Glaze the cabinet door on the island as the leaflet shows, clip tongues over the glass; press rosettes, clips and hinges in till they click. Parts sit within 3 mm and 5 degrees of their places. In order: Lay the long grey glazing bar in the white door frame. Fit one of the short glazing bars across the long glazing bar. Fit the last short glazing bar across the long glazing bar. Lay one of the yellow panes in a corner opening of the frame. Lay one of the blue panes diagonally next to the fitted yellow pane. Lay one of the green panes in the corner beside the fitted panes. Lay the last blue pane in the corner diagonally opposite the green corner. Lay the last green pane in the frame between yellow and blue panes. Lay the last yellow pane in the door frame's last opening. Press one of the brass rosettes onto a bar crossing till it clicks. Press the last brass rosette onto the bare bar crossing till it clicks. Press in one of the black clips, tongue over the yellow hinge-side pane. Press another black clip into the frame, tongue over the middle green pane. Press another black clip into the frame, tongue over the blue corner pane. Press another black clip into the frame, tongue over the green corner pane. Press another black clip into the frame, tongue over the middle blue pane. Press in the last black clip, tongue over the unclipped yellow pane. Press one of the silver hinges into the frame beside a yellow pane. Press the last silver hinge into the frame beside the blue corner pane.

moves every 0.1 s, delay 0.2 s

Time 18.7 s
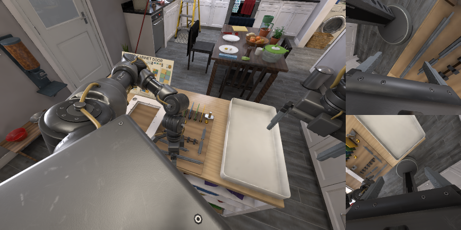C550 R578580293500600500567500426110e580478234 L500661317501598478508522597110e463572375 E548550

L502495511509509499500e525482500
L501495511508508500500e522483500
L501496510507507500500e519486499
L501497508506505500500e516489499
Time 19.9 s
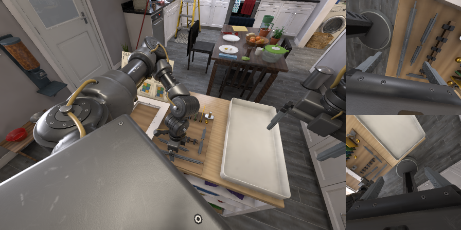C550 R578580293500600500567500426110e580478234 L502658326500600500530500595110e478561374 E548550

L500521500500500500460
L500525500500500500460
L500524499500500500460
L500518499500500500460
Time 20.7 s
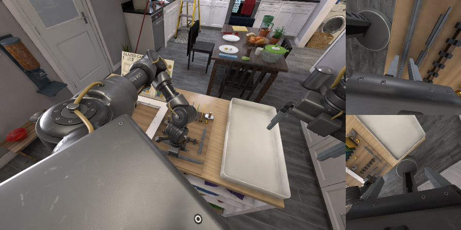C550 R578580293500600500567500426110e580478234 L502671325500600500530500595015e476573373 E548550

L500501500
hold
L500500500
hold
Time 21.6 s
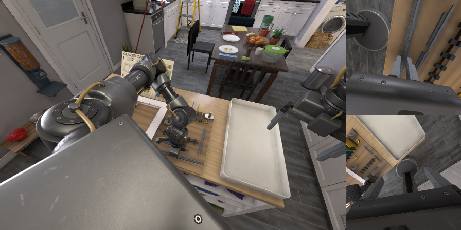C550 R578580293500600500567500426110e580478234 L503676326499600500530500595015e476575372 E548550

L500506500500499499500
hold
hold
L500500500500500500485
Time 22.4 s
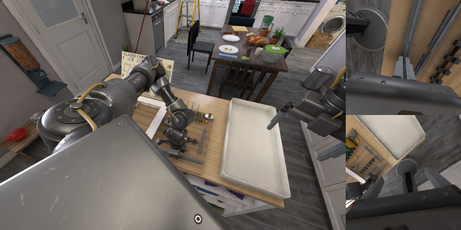C550 R578580293500600500567500426110e580478234 L503678326500600500530500596004e475576372 E548550

hold
L500492500
L499485501500501500500
L493482508500506500500
L485484515500512500500
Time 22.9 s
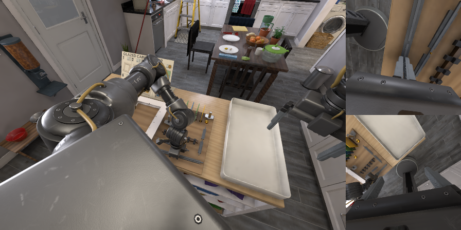C550 R578580293500600500567500426110e580478234 L503676326500600500530500595004e475574373 E548550

L478488522500516500500
L475494525500518500500
L474497527500520500500
L474498527500520500500
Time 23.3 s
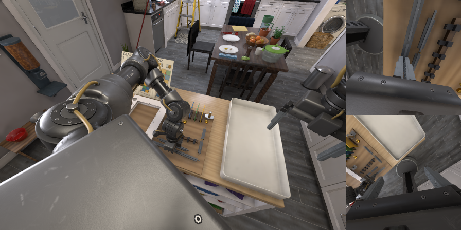C550 R578580293500600500567500426110e580478234 L496670333500600500547500588004e460568376 E548550

L475498527500520500500
L475499526500520500500e453495494
L475499526500520499500e457495491
L474500526500519499500
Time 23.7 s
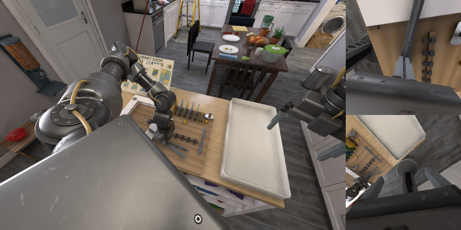C550 R578580293500600500567500426110e580478234 L485669345500600499571500571004e441565374 E548550

L475499527500519500500
L475499527500520500500
L475499527500520500500
L475499527501520500500
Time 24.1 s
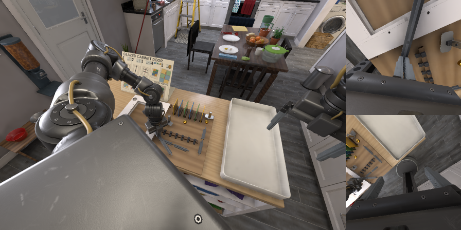C550 R578580293500600500567500426110e581478234 L474669356501600499588500548004e426562370 E548550

L475499526501520500500
L475499526500520500500
L474499527500520500500
L475499527500520500500
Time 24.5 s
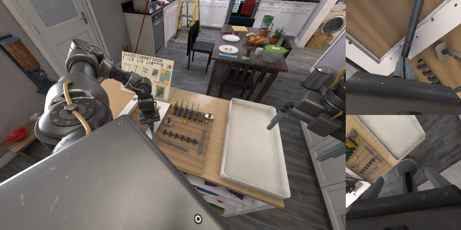C550 R578580293500600500567500426110e580478234 L463669368501600499598500520004e415559366 E548550

L475500526500520501500
L475500526500520501500
L475501526500519500500
L476503525500518500500
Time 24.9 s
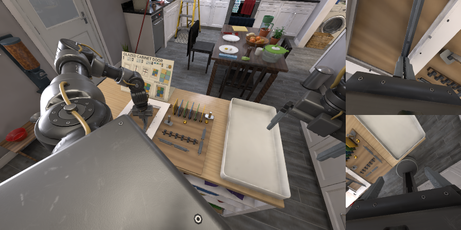C550 R578580293500600500567500426110e581478234 L453669379500600498600500491004e410558364 E548550

L482506519500515500500
L488508513500510500500
L494507506
L498506502
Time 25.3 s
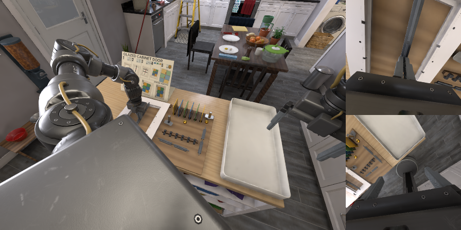C550 R578580293500600500567500426110e581478234 L444671389499600497594500466004e410559363 E548550

L500504500
L500502499500501500500
hold
hold
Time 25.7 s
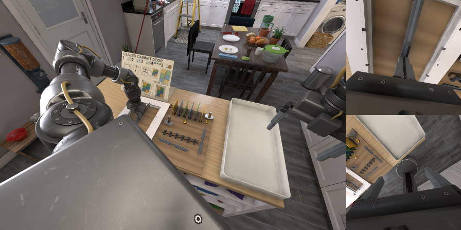C550 R578580293500600500567500426110e580478234 L443673390499600497594500465004e411559364 E548550

hold
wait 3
L500500500
L500502501500499501500
L500503501
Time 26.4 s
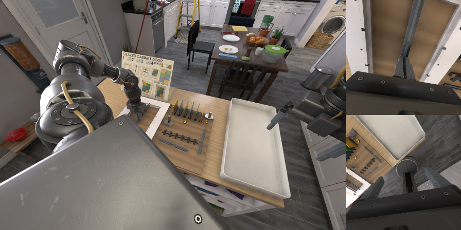C550 R578580293500600500567500426110e580478234 L443673389499600497594500465004e411559364 E548550

L499503501
L497501500
L497501500499499500500
L498502500
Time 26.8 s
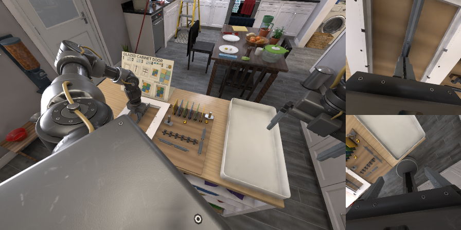C550 R578580293500600500567500426110e580478234 L442674390499600498594500465004e411560364 E548550

L500504500
L502504500
L503503502
L503501503
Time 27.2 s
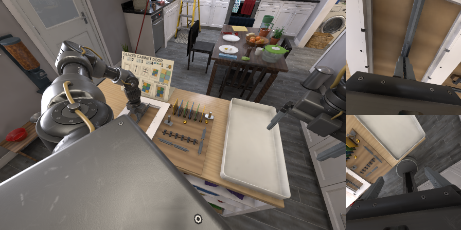C550 R578580293500600500567500426110e580478234 L442676390499600497594500466004e412561364 E548550

L502501502501500500500
L501501502
L500501502502501499500
hold
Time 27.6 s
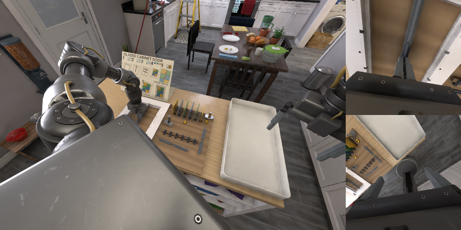C550 R578580293500600500567500426110e580478234 L443676391498600497594501466004e414561365 E548550

L499501502501502499500
L499502502
L500503501502500500500
L500503501502499500500
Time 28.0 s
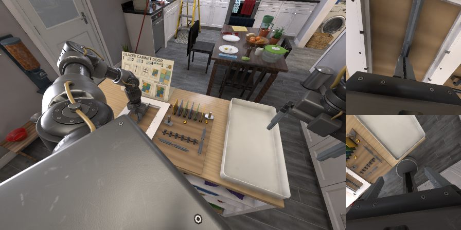C550 R578580293500600500567500426110e580478234 L442677391499600497594500465004e413561365 E548550

L500504500
L500504500501500499500
hold
hold
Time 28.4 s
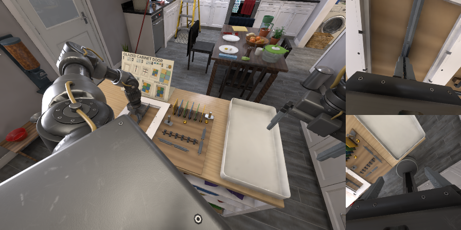C550 R578580293500600500567500426110e580478234 L442678391500600500594500465004e412561364 E548550

L501500500500500500511
hold
hold
hold
hold
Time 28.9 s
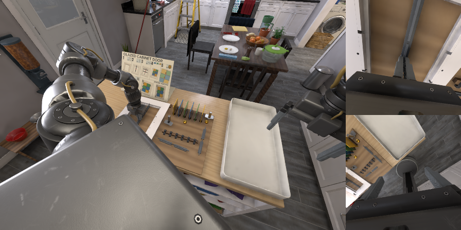C550 R578580293500600500567500426110e580478234 L443678391500600500594500465012e412561364 E548550

hold
L499493500
L501486498500499500500
L508483493500494500500
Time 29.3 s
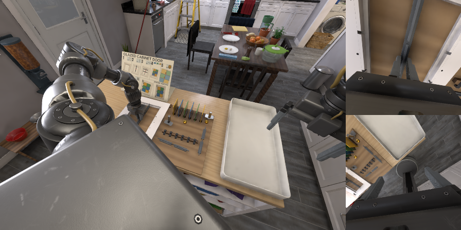C550 R578580293500600500567500426110e580478234 L442677391500600500594500465015e412561364 E548550

L516484486500489500500
L523487481500484500500
L526493478500481500500
L528496477500480500500
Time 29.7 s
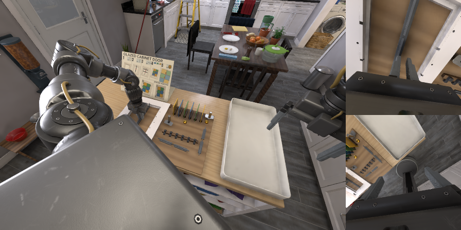C550 R578580293500600500567500426110e581478234 L450670385500600500599500483015e410559363 E548550

L527498476500480501500
L528499477500481500500
L528499477500481500500e520502510
L528499477499480500500
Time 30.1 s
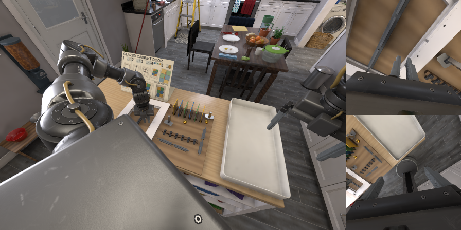C550 R578580293500600500567500426110e580478234 L460670376500600501600500509015e414560366 E548550

L528499477499480500500
L527499476500480500500
L527499476500480500500
L527499477500480499500
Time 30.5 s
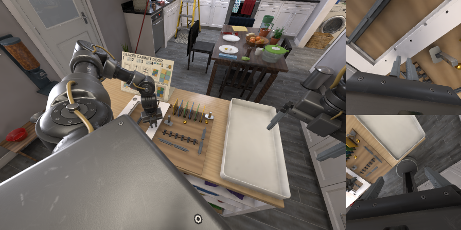C550 R578580293500600500567500426110e580478234 L472669366499600500593500537015e424562370 E548550

L527499477500480500500
L528499477500480500500
L528499476500480500500e535506508
L528500476500480500500
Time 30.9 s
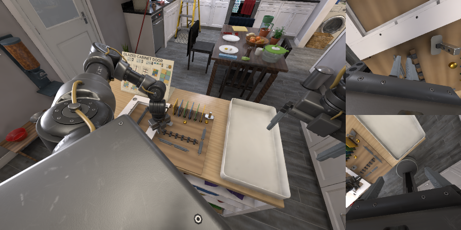C550 R578580293500600500567500426110e581478234 L483669356500600501578500562015e435566373 E548550

L527500477500481500500
L527501477499481500500
L526502478499481500500
L521504482500484500500
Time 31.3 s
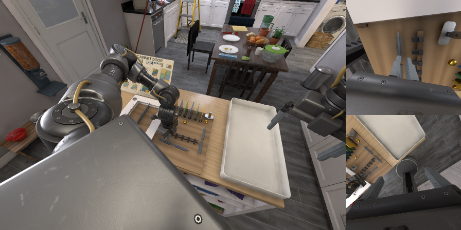C550 R578579293500600500567500426110e580478234 L495669347500600500557500582015e451568375 E548550

L515506487500489500500
L508507494500494500500
L502506498
L499504500
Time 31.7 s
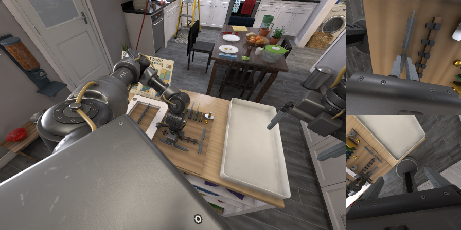C550 R578580293500600500567500426110e580478234 L501671341499600500542500591015e460572375 E548550

hold
L500500500
hold
hold
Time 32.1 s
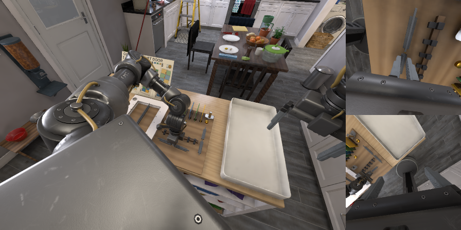C550 R578579293500600500567500426110e580478234 L502672341500600500542500591015e461573374 E548550

L500504500
L500508501
L500511501
L500512500e501505499
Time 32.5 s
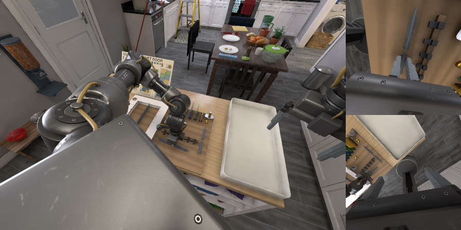C550 R578580293500600500567500426110e580478234 L502674341499600500542500591015e460574374 E548550

L500510500e501504499
L500506500e499502500
Le499501500
L500501500500499500500
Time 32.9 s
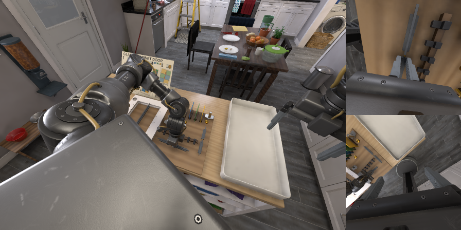C550 R578580293500600500567500426110e580478234 L502678341500600500542500591015e461576374 E548550

L500500500500499500485
hold
hold
hold
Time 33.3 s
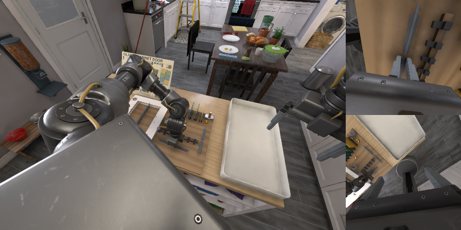C550 R578580293500600500567500426110e580478234 L502678341500600500541500591006e461576374 E548550

hold
hold
L500493500
L499486501
L491483506
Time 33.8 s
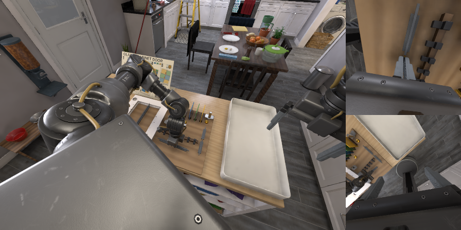C550 R578580293500600500567500426110e580478234 L502677341500600500541500591004e461576374 E548550

L480484511500499499500
L468487518
L460492524500499499500
L456496526499499499500
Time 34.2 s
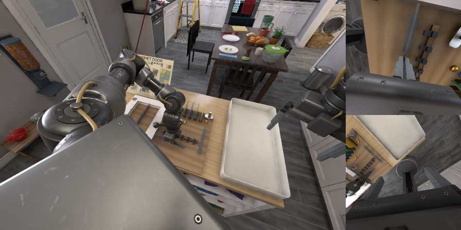C550 R578580293500600500567500426110e580478234 L494671346501600500541500591004e449570375 E548550

L456498526499498499500e446485489
L456498526500498499500e450485486
L457498526e452486484
L456499526500498499500
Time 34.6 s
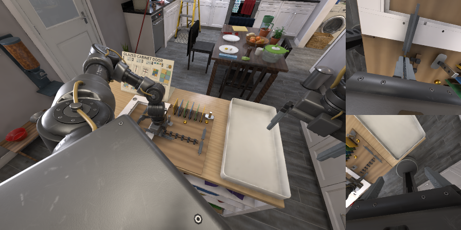C550 R578580293500600500567500426110e581478233 L476669357502600499539500592004e426564370 E548550

L456499526
L457500526500498499500
L460500525
L464501521500499500500
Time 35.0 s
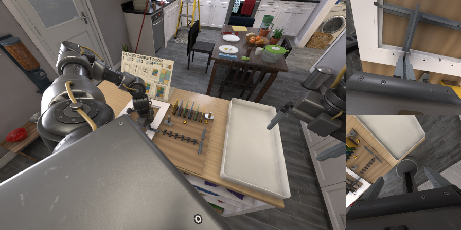C550 R578580293500600500567500426110e581478234 L457669368503600499536500593004e409559362 E548550

L470502518500499500500
L479505512
L487508508
L494508504
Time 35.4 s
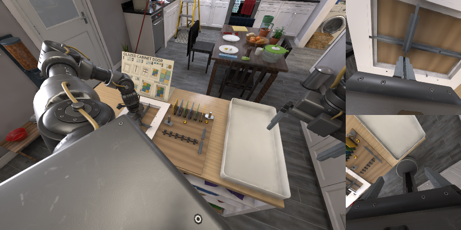C550 R578580293500600500567500426110e581478234 L444670376504600499535500594004e402557358 E548550

L499506501
L500504499
hold
hold
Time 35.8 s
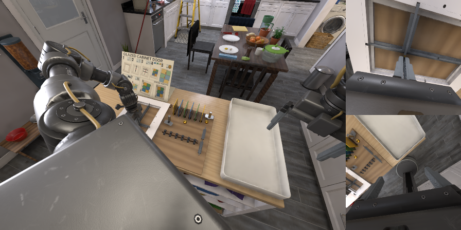C550 R578580293500600500567500426110e580478234 L442673377504600499535500594004e403558358 E548550

hold
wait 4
L500501500500499499500
L500502500
L500503501
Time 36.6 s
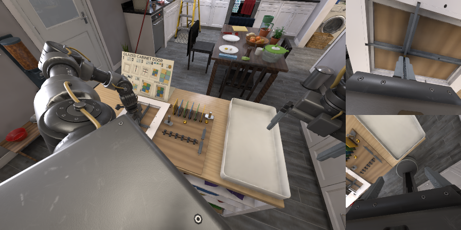C550 R578580293500600500567500426110e580478234 L442673377504600499535500594004e403558358 E548550

L501502502
L501502503
L501501503499501499500
L500502501
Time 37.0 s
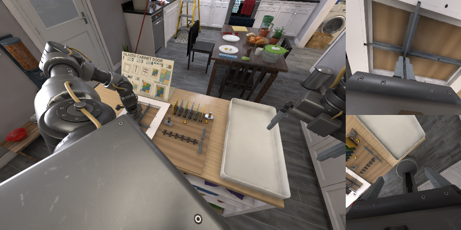C550 R578580293500600500567500426110e580478234 L442674378504600499534500594004e403559359 E548550

L500503499
L499504499
L497503499
L496502500501501501500
